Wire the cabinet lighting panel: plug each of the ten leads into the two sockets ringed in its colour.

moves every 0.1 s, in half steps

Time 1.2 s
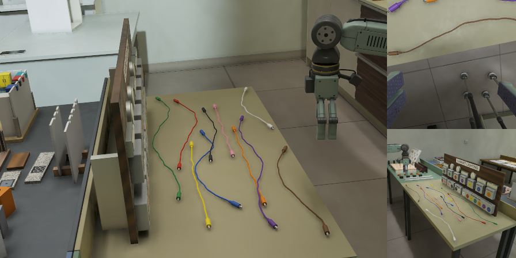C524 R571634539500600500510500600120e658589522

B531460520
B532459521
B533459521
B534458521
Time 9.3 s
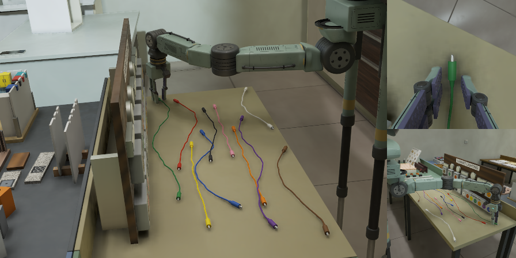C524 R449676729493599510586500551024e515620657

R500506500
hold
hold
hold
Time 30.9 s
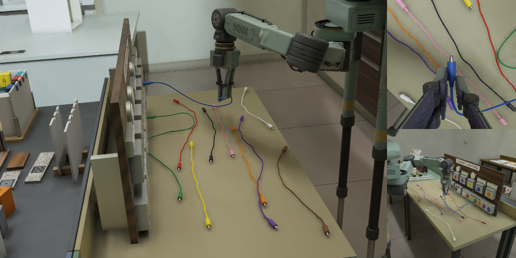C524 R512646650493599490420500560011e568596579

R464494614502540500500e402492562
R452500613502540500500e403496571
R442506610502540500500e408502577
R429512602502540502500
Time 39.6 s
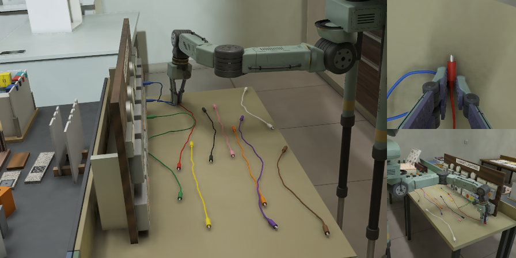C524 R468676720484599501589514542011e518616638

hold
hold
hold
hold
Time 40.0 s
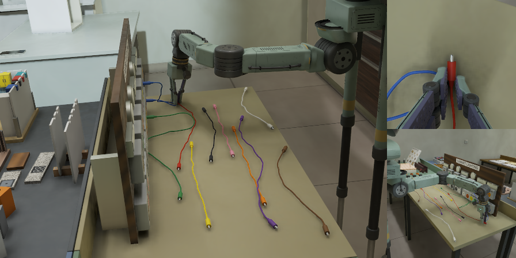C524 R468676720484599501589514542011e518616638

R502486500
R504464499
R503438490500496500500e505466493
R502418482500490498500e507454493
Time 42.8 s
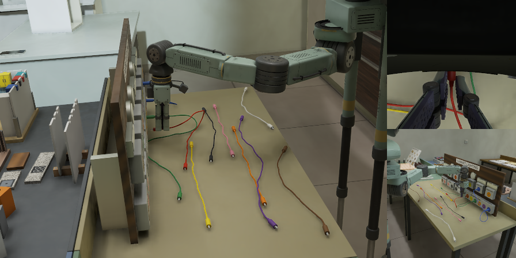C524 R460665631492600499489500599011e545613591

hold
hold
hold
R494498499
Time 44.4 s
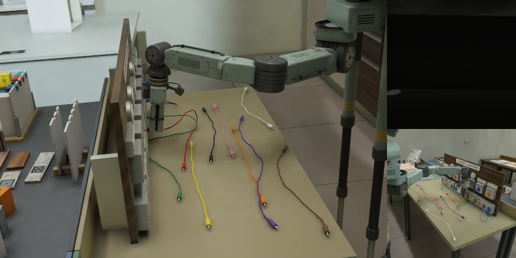C524 R455665631486599498488500599011e544613592

hold
R488494501500500504500
hold
hold
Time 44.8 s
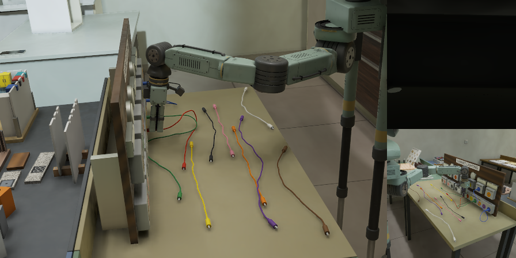C524 R455665631485599499488500599011e544614592

hold
R486496498
R492498499500500504500
R496500500500500502500
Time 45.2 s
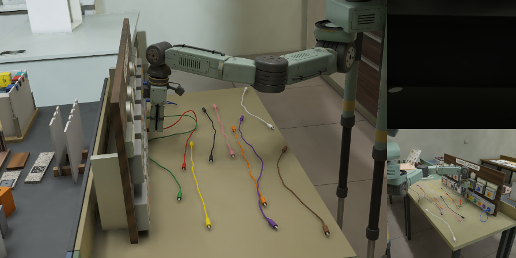C524 R455665631485599499488500599011e544614591

R500500500500500498500
R502502500
hold
hold
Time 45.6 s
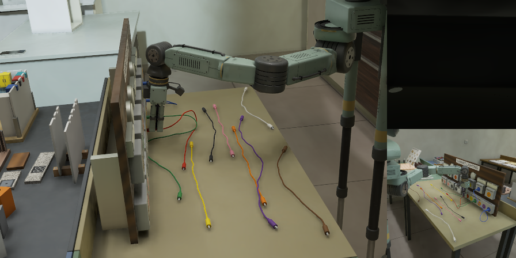C524 R455665631485599499488500599011e544614591

R502502500500500498511
hold
hold
hold
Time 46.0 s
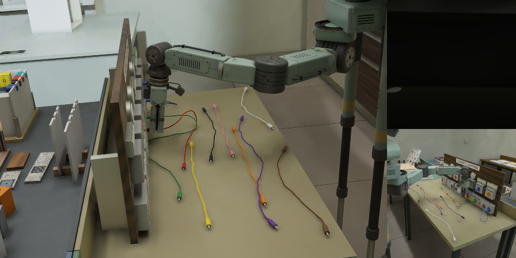C524 R455665631486599499488500599022e544614591

hold
hold
R502492500
R504478500
R508462501500508500500
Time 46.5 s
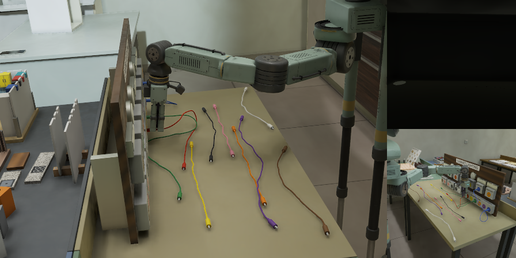C524 R456663631486599499488500599022e545613591

R512452499500522500500
R519454494500538500500e518476488
R528462485500552498500
R537472478500560498500
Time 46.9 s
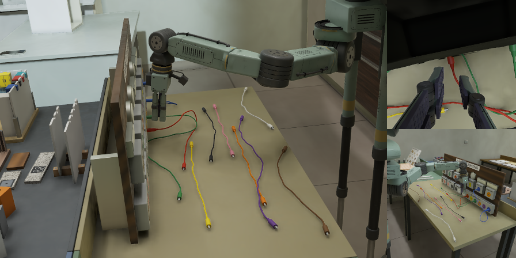C524 R459655630486599502510500599022e548609589

R539486477500560500500
R543494475500562500500e534508472
R546498473500564498500e538506472
R546500473498564498500
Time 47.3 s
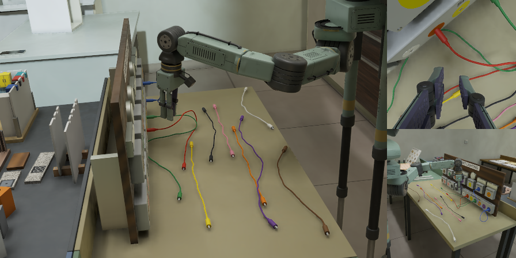C524 R469651624489599508559500581022e556610582

R546504473498562500500
R544510473500562500500
R541516475500562498500e530516482
R535522478498558498500
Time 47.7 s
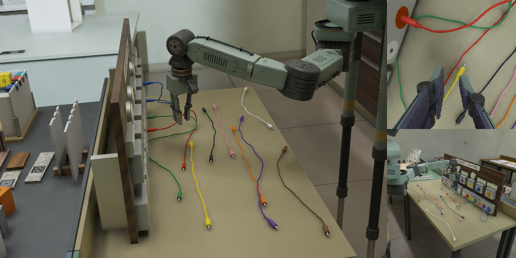C524 R479654618494599512589500545022e564615577

R526526483498552500500
R520534488500542500513
R511540493500530498500
R504540497500518498500
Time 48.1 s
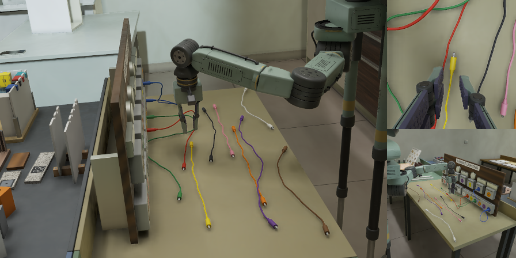C524 R484661615498599512599500514025e567620576

R502530500
R502518500
R500508500
hold
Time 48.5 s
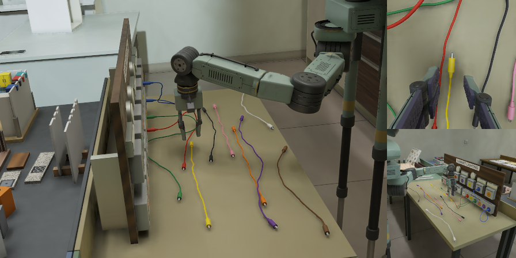C524 R484665615499599513599500511035e567623576

hold
hold
R502510500497504506482e511500495
R504520500495506511500e521506491
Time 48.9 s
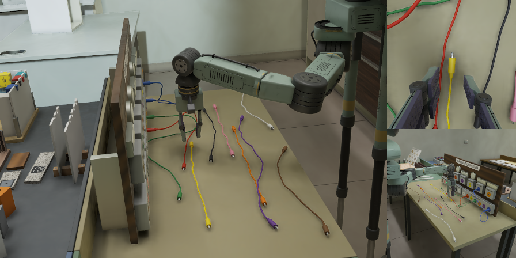C524 R484666615498599512600501510035e568623575

R504526502494506515500e526514489
R504530502494506517500
R500528500494506513500
R498524500497504508500
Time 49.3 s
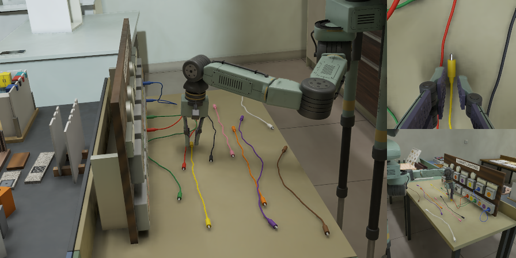C524 R484673616486599507599513504017e573627573

R498522502
R498516500
hold
R500502500
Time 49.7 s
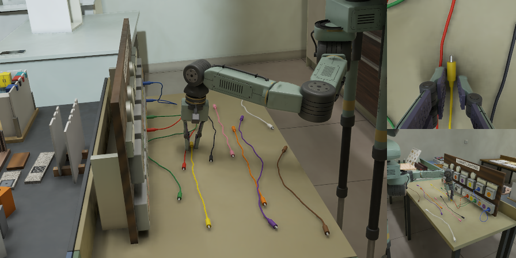C524 R484676616486599507599514504017e574629573

hold
hold
R500502500500500500483
hold
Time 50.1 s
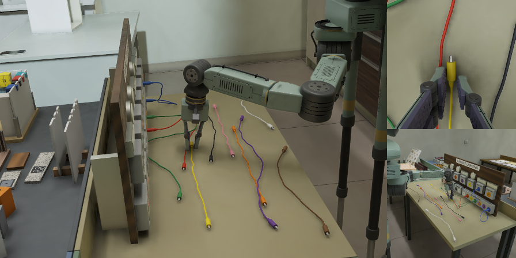C524 R484676616486599507599514504013e574629573

hold
hold
hold
hold
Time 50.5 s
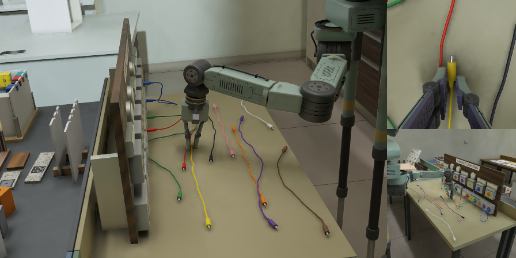C524 R484676616486599507599514504011e574629573

hold
hold
hold
hold
R502482502
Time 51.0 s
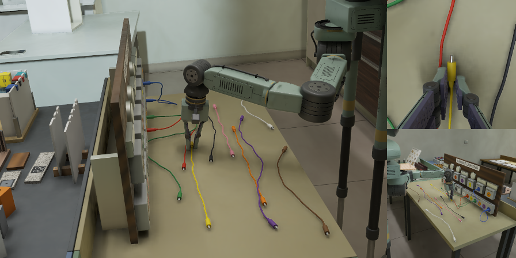C524 R484676616486599507599514504011e574629573

R501462504500496500500
R497442508500482498500e487462504
R492426515500466496500e477448507
R485420524500450496500e464444516
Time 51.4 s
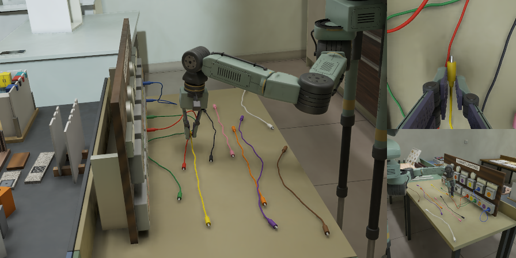C524 R484664618486599506598513517011e571622574

R478420530500438496500e453446524
R469424536503434494500e448440532
R464428544503432494500
R462436550503432494500
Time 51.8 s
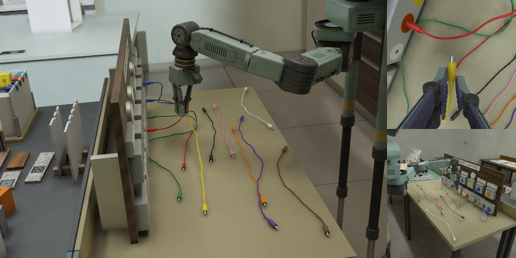C524 R477647625489599500578509561011e560609581

R457446555504434497500
R457472555504440499500e448468548
R457496553504442499500e450482546
R462528546504442499500e459502535
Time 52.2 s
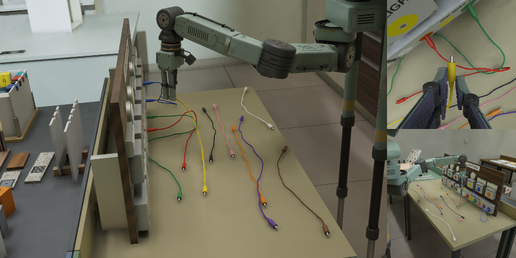C524 R469640636491600499547505588011e547602592

R467556538506440499500e467518526
R474570527506442501500e476530515
R479572520504446500500e483534510
R482568514504462500500e487532506
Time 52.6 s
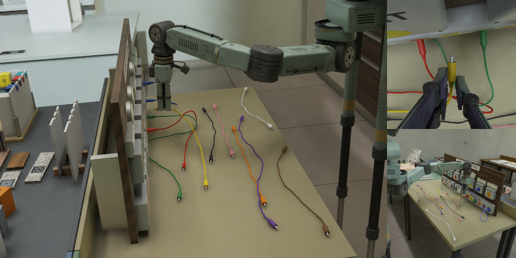C524 R462654644493600499499501600011e541607596

R483562508502478502500e489532505
R485546504500490502500e491524505
R488530501500496500500e493514505
R492512499e500502502
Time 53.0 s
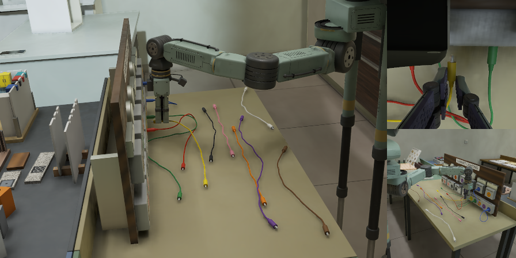C524 R459665645493600499488500599011e538613597

R498504500
hold
hold
R494498499
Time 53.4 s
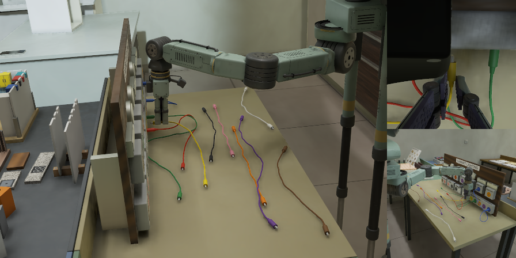C524 R458665645493600499488500599011e538612598

R488498499502500500500
R488498501
R490500499500500504500
R492502499499500506500
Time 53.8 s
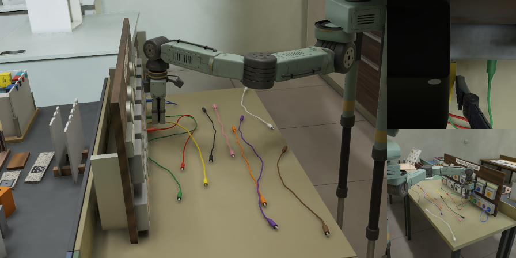C524 R456665645491600499488500599011e538613599

R494502497499500506500
R492502499499500506500
R490500499499498506500
R488498499499500506500
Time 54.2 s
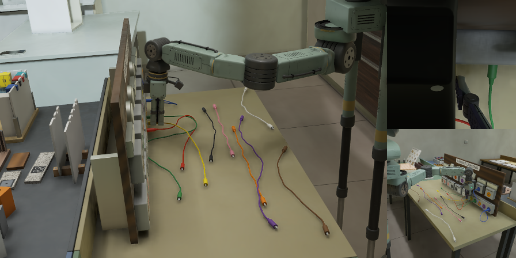C524 R454665645488599499488500599011e538613598

R488494499499500508500
R486494500499500510500
R486494500499500510500
hold
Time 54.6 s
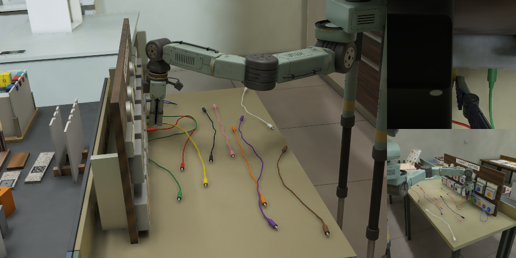C524 R453666645485599498488500599011e538613598

hold
R488494499
hold
R486494498
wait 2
R492496499
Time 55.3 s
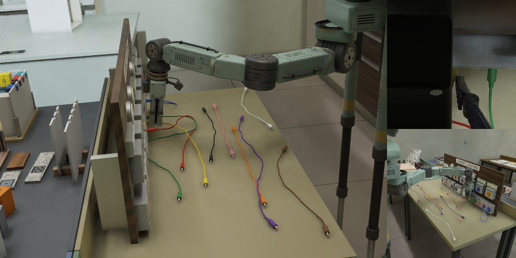C524 R453666645485599498488500599011e538614598

R496498500500500502500
R500498500
R502498500500500500500
hold
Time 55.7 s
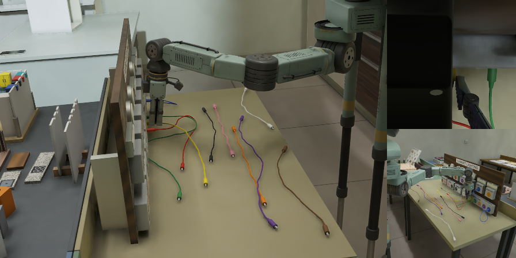C524 R453665645485599498488500599011e538614597

hold
R502500500500500500511
hold
hold
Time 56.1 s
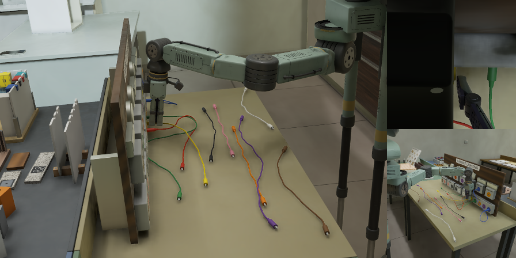C524 R454665645485599498488500599018e539614597

hold
hold
hold
R502490500
R504474500
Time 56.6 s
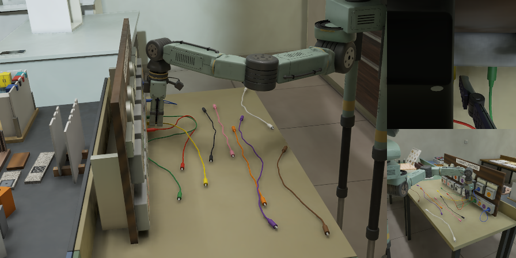C524 R454665645485599498488500599022e539613597

R511452495500496500500e506472497
R516434488500490500500e513460494
R522428466500480500500e522462485
R529438441500466498500e533468474
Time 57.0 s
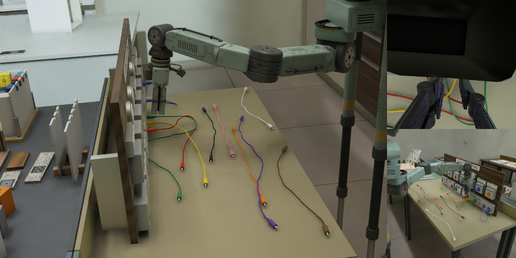C524 R457652641485599497480500598022e542606595

R536456420500456498500e547472463
R544474403500450498500e558480455
R550488391502446498500e562492451
R550498391502446498500e564498454
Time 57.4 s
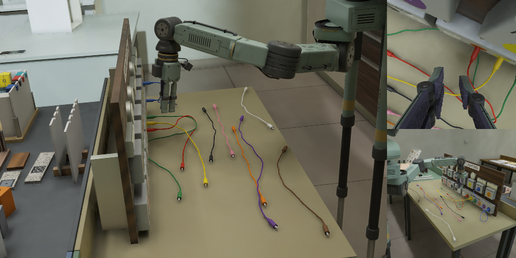C524 R467645621488599493446499584022e554602586

R552506390500446498500e561500459
R552510390500448498500e561502463
R550514393500448498500e558502469
R550518393500446498500e556504473
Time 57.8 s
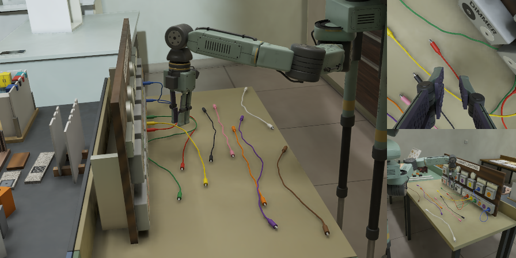C524 R478647596492599490417499555022e568603577

R550520393500448498500e556508475
R548524393502448498500e551510478
R545530401502452498500e545516481
R541536412500458500500e536518484
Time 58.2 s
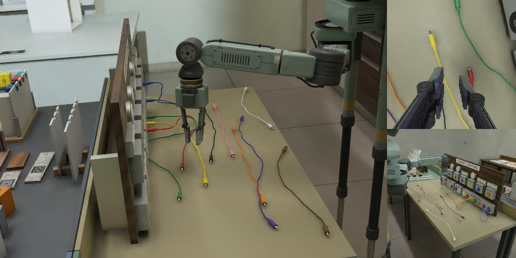C524 R489653573498599490402500519022e579605572

R533542430498468500513e530520488
R522548454498484500500e521522491
R511548473500492500500e513522494
R503536490
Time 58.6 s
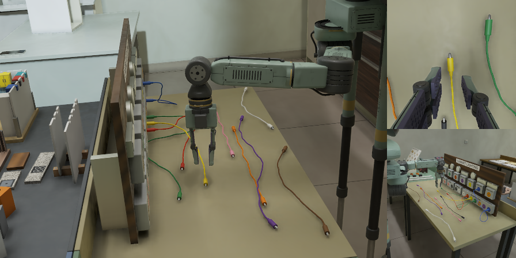C524 R494663562499599489400500503033e585610570

R500522500
R500508502
hold
hold
